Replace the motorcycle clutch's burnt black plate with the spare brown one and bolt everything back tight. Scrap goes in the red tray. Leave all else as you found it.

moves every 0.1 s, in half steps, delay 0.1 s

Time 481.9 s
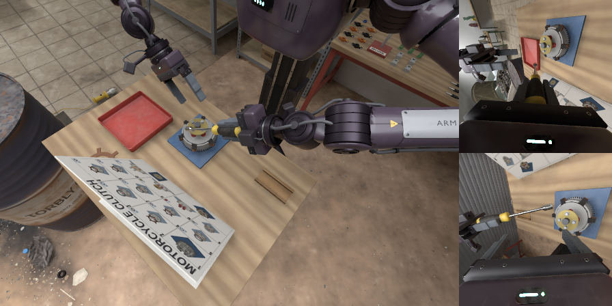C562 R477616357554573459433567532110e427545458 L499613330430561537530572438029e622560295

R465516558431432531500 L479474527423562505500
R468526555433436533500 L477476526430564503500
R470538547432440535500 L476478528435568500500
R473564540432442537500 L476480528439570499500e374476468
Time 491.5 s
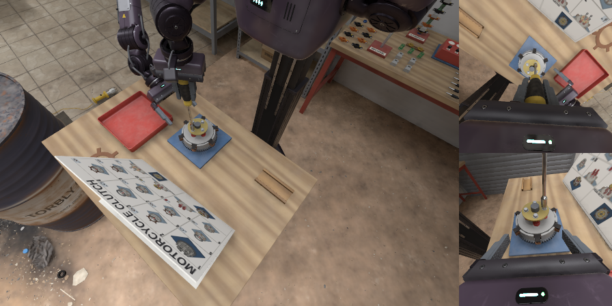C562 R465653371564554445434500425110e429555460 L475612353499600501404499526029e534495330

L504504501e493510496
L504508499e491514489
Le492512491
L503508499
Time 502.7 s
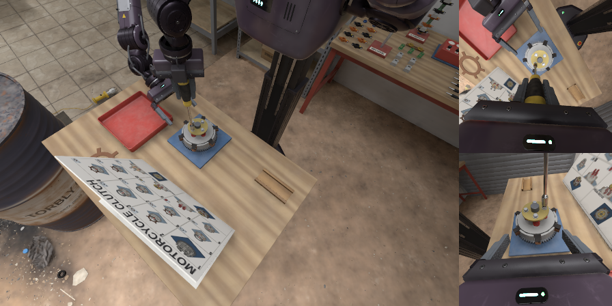C562 R465653371564554445434500425110e429555460 L475611354500600499599500487029e532505319

L505498497500614500500
L505498497500614500500
L504498499499614502500e505472531
L504498499499614502500
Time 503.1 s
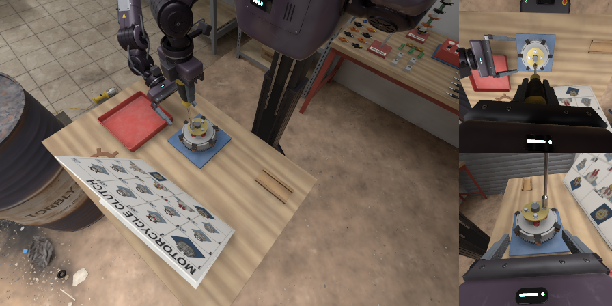C562 R465653371563554445434500425110e429555460 L475611353498600499554500416029e534498325

L504498499500614500500
L503498497500614500500e500488519
L503498497499614502500e500496506
L503498499499614502500e497500503
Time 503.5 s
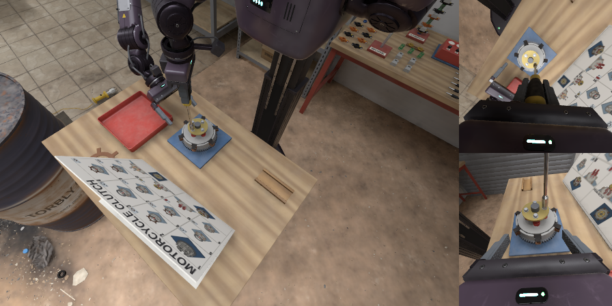C562 R465653371563554445434500425110e429555460 L475611353498600500470500405029e535495329

L503498499500614500500e496504501
L503498499500614500500e495508496
L503498499500614500500e494506498
L500498500500614500500e495504503
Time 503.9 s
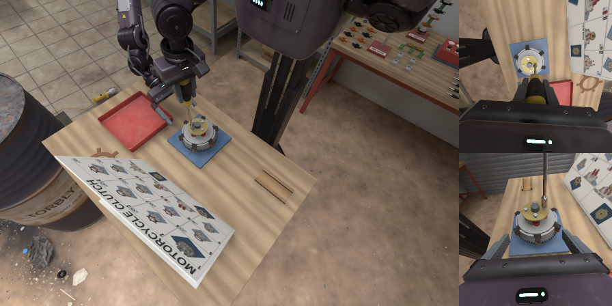C562 R465653371563554445434500425110e429555460 L475611353499600502408500461029e535495329

L502498501499614502500e494508500
L502498501499616502500e493506502
L502498501500608500500e493502508
L502502501500566500500
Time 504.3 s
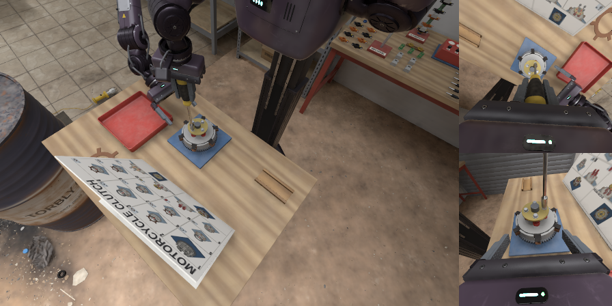C562 R465653371563554445434500425110e429555460 L475611353500600502410499544029e535495329

L504504501500522500500
L504506499
L504506499
L504504501500500500500
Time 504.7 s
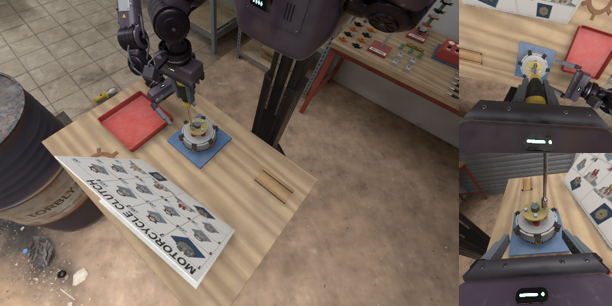C562 R465653371563554445434500425110e429555460 L474613353500600502415499553029e534496330

hold
hold
hold
L504498499500454500500
L504498499500406500500
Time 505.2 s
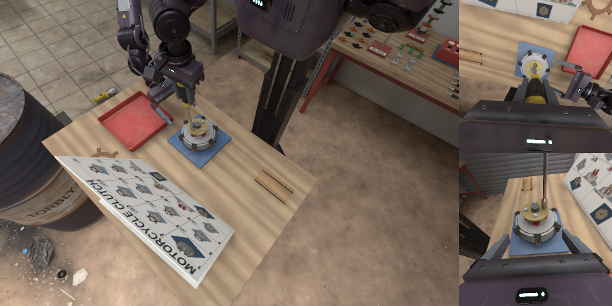C562 R465653371563554445434500425110e429555460 L474613353500600501413499549029e534497329

L504498499502390501500
L504498499502390501500
L504498499502390501500
L504498501500388500500
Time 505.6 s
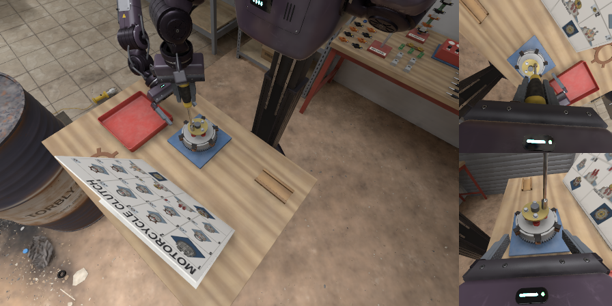C562 R465653371563554445434500425110e429555460 L475613353499600501405500469029e533503320

L504498501500388500500
L504498501500388500500
L504498501499388502500
L504498501499390502500e495528484
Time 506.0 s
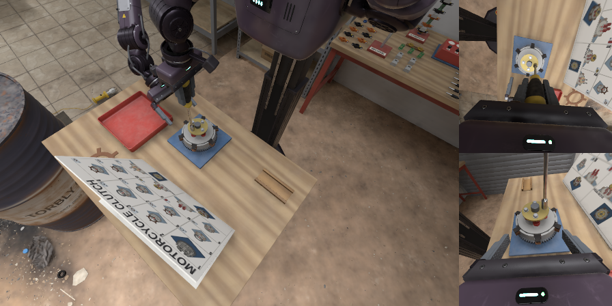C562 R465653371563554445434500425110e429555460 L475613353499600501452500412029e533508316

L502498501499388502500
L502498501500388500500
L502498501499388502500
L502498501499388502500e492526493
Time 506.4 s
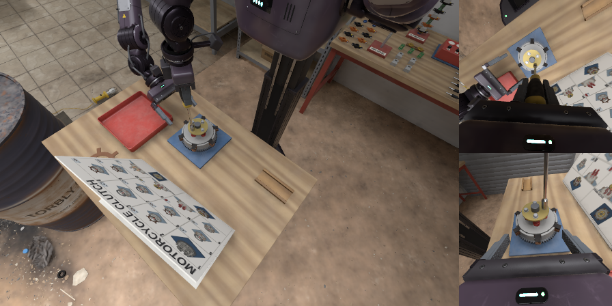C562 R465653371563554445434500425110e429555460 L475613353500600500534501406029e532515312

L502498501500390500500e492508504
L502498501498390499500e492504506
L501500503498388499500e493496510
L502500501498388499500e493498508
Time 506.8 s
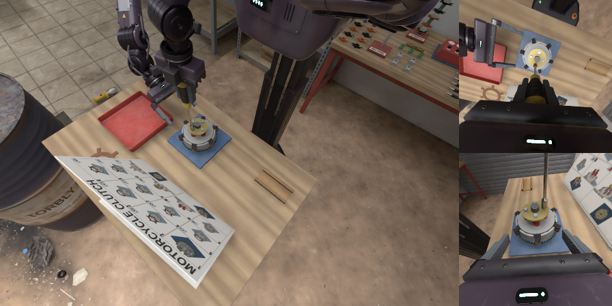C562 R465653371563554445434500425110e429555460 L475613353500600500593500463029e531518310

L502498501498388499500e496498507
L503496499498398499500
L503490499498444499500
L504484499500498500500
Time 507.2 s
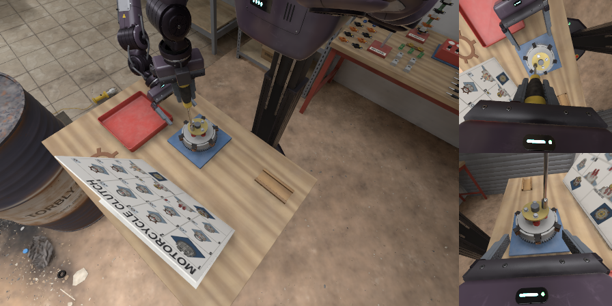C562 R465653371564554445434500425110e429555460 L474612354501600500588499547029e530519311

L504486499499552502500e503474511
L506494502499592502500e503466518
L506498502497608501500
L506498502499608502500
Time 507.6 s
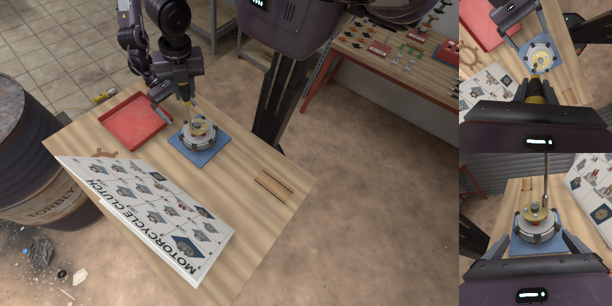C562 R465653371563554445434500425110e429555460 L475611353500600500599500513029e531514312

L504498499500608500500
L505498497500610500500
L504498499499610502500
L504498499499608502500
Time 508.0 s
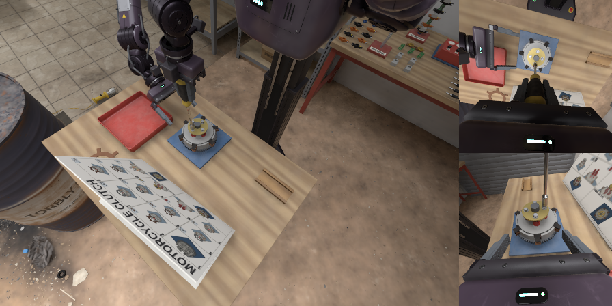C562 R465653371563554445434500425110e429555460 L475611353499600499576500435029e532509316

L504498499500610500500
L504498499500610500500
L503498499500610500500
L503498499500610500500e503472530
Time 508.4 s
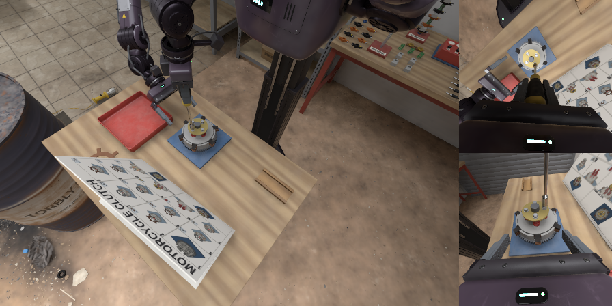C562 R465653371564554445434500425110e429555460 L475611353499600500493500400029e534502321

L503498499499610502500
L503498499499610502500
L503498499500610500500
L503498499500608500500
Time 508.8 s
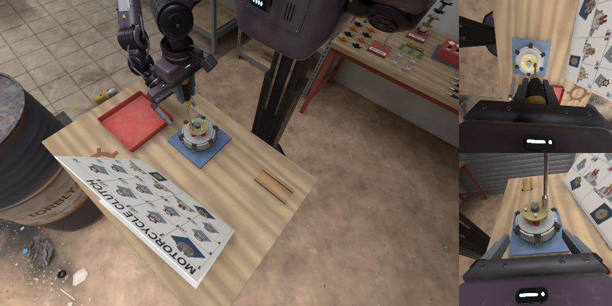C562 R465653371563554445434500425110e429555460 L475611353498600501428499431029e535497326

L500498500500608500500e495494515
L502498501500610500500e494504504
L502498501500610500500e496502507
L502500501499602502500
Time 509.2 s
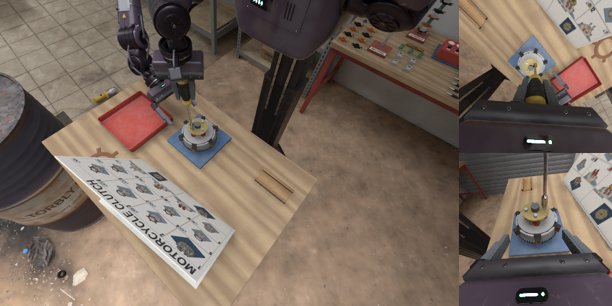C562 R465653371563554445434500425110e429555460 L475611353500600502400500507029e535495329

L502500501499564502500
L504502501
L504506499
L504508499500500500500e488514490
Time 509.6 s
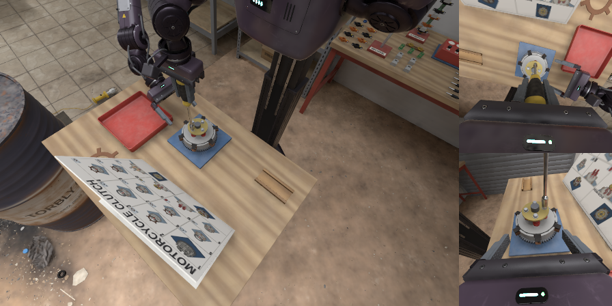C562 R465653371563554445434500425110e429555460 L474612353500600501416499553029e534494332

Le491512489
L503500499
hold
hold
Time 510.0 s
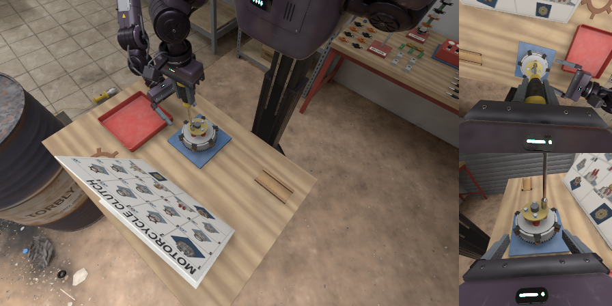C562 R465653371563554445434500425110e429555460 L474613353500600502416499554029e534495330

L504498501498454499500
L504498499498406499500
L505498497500390500500
L505498497502388501500
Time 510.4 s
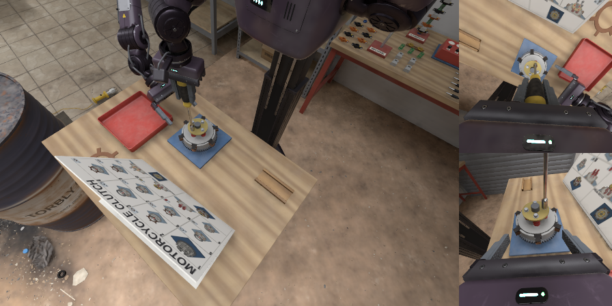C562 R465653371563554445434500425110e429555460 L475613353500600501401500511029e533499325

L504498499501388503500
L506498502499388502500
L503498503499388502500
L501498503500390500500e494528479
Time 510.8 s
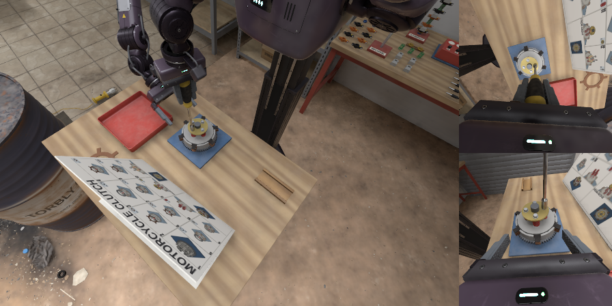C562 R465653371563554445434500425110e429555460 L475613353499600501419500441029e533504319

L502498501501390503500
L504498501499388502500
L502498501499388502500
L502498501499388502500e494528487
